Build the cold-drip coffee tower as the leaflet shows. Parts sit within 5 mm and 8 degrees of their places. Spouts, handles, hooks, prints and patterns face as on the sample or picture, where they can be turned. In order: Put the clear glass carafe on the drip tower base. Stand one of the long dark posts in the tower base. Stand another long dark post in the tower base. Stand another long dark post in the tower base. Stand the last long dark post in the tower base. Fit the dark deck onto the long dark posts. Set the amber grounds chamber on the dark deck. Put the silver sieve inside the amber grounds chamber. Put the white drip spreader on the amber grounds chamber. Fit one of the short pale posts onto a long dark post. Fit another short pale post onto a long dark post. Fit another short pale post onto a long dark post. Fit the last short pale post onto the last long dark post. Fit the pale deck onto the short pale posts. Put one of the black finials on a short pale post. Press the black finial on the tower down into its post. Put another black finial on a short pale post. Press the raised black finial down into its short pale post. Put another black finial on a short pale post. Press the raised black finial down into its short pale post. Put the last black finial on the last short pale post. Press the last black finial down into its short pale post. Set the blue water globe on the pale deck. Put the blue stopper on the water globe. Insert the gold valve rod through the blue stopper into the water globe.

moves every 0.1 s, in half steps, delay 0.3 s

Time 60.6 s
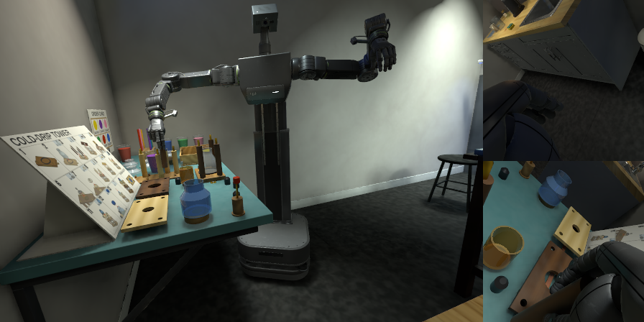C514 R415537479499600500524500403017t512523604i520552605m505554605r491535547l482535543e406463569 L627480465500600500522500597081t513510603i518411604m503410605r489410602l476412586e662469548

R588506603501488498500
R568512583501490498500
R547518558
R525516534
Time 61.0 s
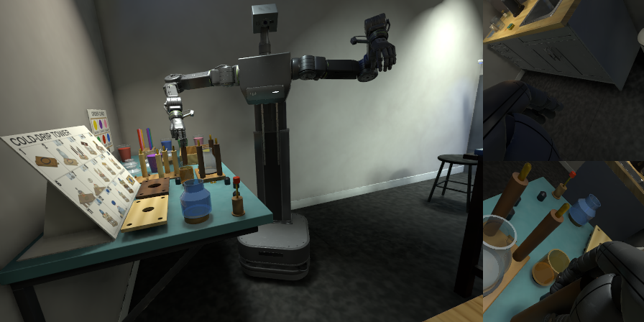C514 R435539496500600500532500405017t513523604i520552605m505554605r491535547l482535543e407464584 L627480465500600500522500597081t513510603i518411604m503410605r489410602l476412586e662469548

R512510517
hold
hold
hold
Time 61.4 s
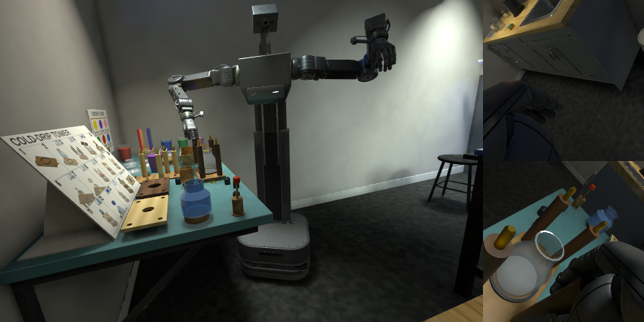C514 R442541505500600500536500407017t513523604i520552605m505554605r491535547l482535543e408465588 L627480465500600500522500597081t513510603i518411604m503410605r489410602l476412586e662469548

hold
R500508503498500499500t502521492i498488496m500490496r500501500
R499516504497500498500t502523492i498487496m500489496
R499524504
R499526504
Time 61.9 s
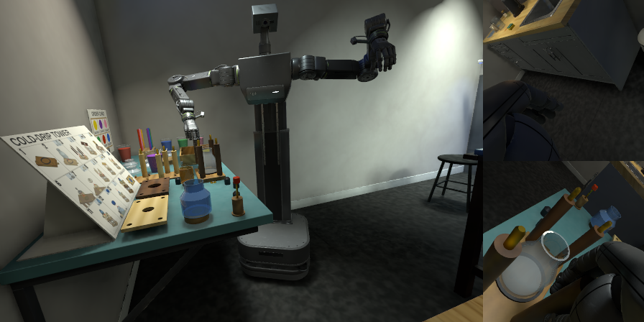C514 R443541505500600501536501407017t513523604i520552605m505554605r491535547l482535543e408465588 L627480465500600500522500597081t513510603i518411604m503410605r489410602l476412586e662469548

R500526503t503524491m499489495
R500526503
R499528502
R500532503
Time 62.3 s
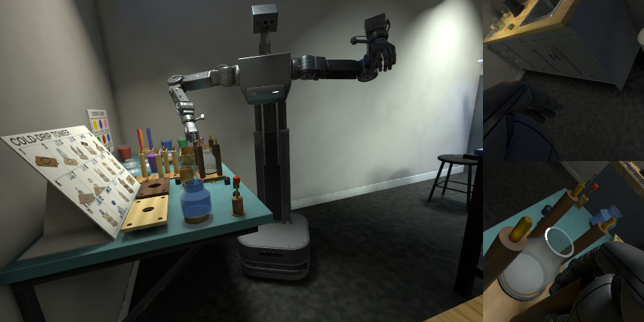C514 R442545506501600499536499407016t512524604i521552605m506553605r491536547l482535543e408465587 L627480465500600500522500597081t513510603i518411604m503410605r489410602l476412586e662469548

R498536503
R498536503
R496532502
hold
